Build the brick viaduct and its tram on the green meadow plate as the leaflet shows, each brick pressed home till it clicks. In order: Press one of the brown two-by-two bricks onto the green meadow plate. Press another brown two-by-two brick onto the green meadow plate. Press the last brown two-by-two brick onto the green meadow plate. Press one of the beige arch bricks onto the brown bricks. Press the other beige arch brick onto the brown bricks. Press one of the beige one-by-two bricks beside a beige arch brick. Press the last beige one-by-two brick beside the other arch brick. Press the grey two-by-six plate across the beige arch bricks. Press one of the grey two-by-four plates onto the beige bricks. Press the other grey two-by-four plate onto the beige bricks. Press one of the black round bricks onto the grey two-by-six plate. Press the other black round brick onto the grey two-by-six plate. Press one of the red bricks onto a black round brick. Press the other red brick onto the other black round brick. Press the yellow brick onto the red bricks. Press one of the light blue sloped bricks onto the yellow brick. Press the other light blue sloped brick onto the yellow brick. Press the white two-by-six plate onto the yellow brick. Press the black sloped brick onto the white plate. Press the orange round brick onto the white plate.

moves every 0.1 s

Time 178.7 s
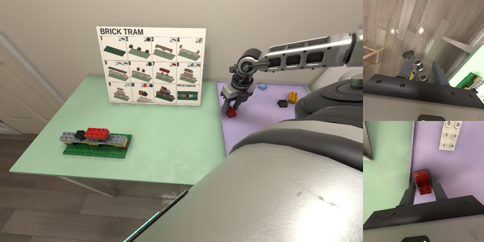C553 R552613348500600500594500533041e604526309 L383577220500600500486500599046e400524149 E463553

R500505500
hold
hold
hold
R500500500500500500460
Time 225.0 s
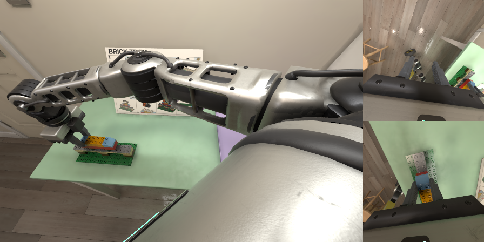C553 R412612311500600500508500600030e483544310 L383577220500600500486500599046e399524149 E463553

R500509500
hold
R500505500
R500501500
hold
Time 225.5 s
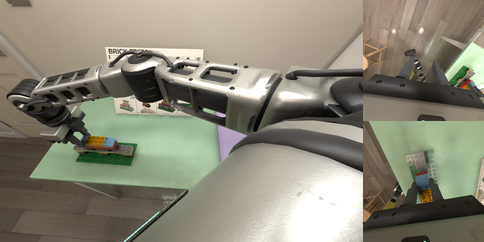C553 R412612311500600500508500600030e483544310 L383578220500600500486500599046e400524149 E463553

hold
hold
hold
R500501500500500500516
hold
hold
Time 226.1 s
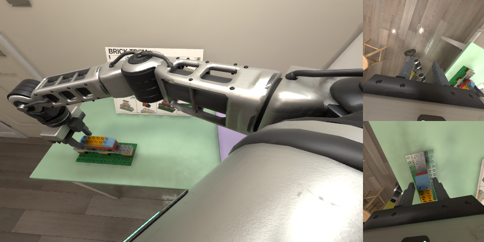C553 R412612311500600500508500600046e483544310 L383577220500600500486500599046e400524149 E463553

hold
R501491500500499500500
R502477500500498500500
R513474505500495500500
R531483512500490500500
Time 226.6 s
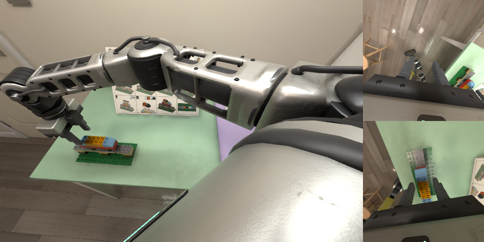C553 R416604312499600500502500600046e486540315 L383578220500600500486500599046e400524149 E463553

R545494517500486499500
R550501518499485499500
R550505518499485499500
R550506518500485499500
R551507518500485500500
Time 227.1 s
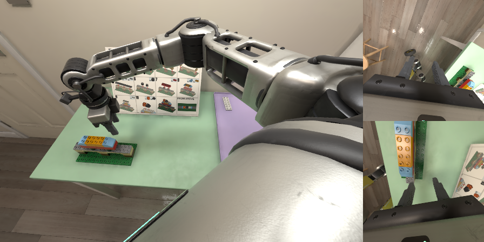C553 R443605322500600501474499597046e510538334 L383577220500600500486500599046e400524149 E463553

R550506518499485500500
R550506518499485499500
R550506518500485499500
R550507518500485499500
R550507518500485499500e549494504
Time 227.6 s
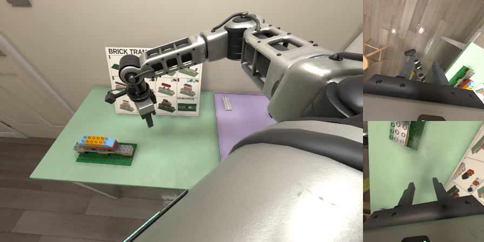C553 R470608332500600500448500585046e537538341 L383577220500600500486500599046e400524149 E463553

R549506519500485499500
R549505519500485499500
R549506519500485500500
R549507520499485500500
R548508521499486499500
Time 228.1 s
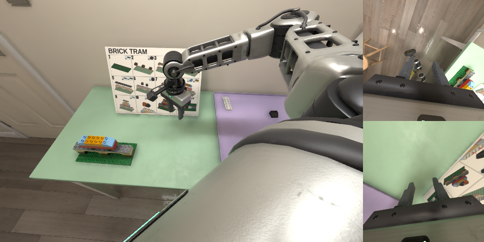C553 R494611341499600500428500569046e564536338 L383577220500600500486500599046e400524149 E463553

R547508522500486499500
R547507523500485499500
R547507523500485500500
R546508524500485500500
R546508525500485500500
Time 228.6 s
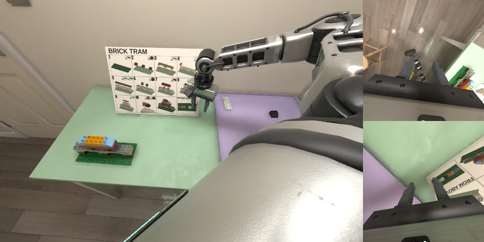C553 R522615355500600500410500544046e583535329 L383577220500600500486500599046e400524149 E463553

R545508526500485500500
R545508526501485499500
R544509527500484499500
R544509528500484500500
R543509528500485500500
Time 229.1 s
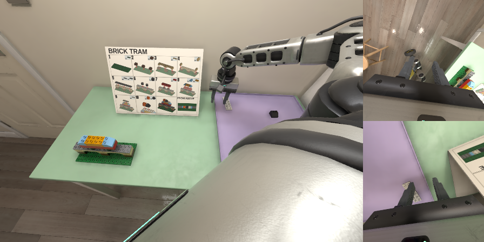C553 R547620369500600500402500517046e592534323 L383577220500600500486500599046e400524149 E463553

R541508527500486500500e502498499
R534507524500488500500e498498502
R526506520501490500500
R517504512501493499500
R508502505
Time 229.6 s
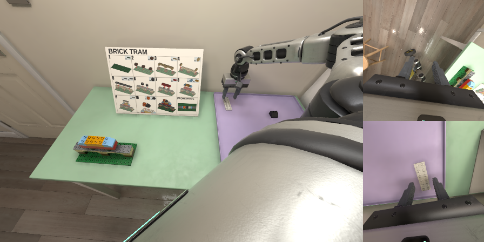C553 R561624379500600500400500499046e591535323 L383577220500600500486500599046e400524149 E463553

hold
hold
hold
hold
R500509501
R500519502
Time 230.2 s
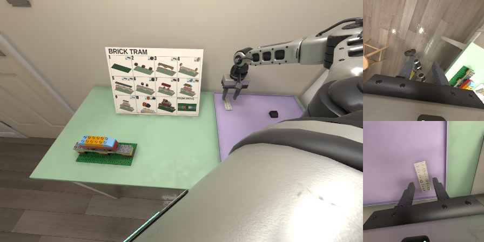C553 R562626380500600500400500499046e591535324 L383577220500600500486500599046e400524149 E463553

R500522501
R500520500
R500515500500499500500
R500509500
hold
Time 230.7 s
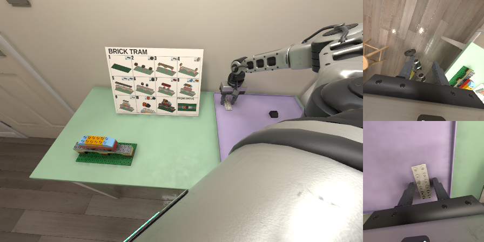C553 R562635380500600500400500499046e587538326 L383577220500600500486500599046e400524149 E463553

hold
hold
R500500501500500500460
R500500500500500500460
R500500500500500500462
hold
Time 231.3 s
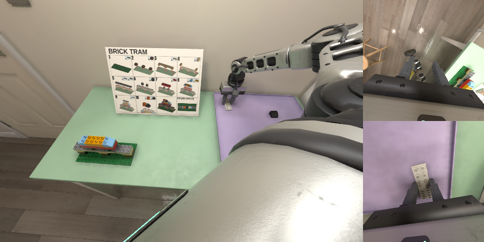C553 R562634380500600500400500499031e587538326 L383577220500600500486500599046e400524149 E463553

R500491500500501500500
R499476499
R490468493500505500500
R474471482500511500500
R462478475500515500500
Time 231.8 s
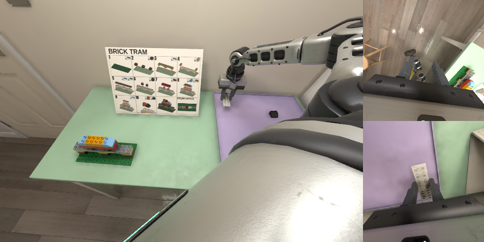C553 R554622375500600501401500510031e592535323 L383577220500600500486500599046e400524149 E463553

R457485471500516500500
R455489470499517501500
R455490469499517501500
R455490469500517500500e489498510
R454490470500517500500e484497513
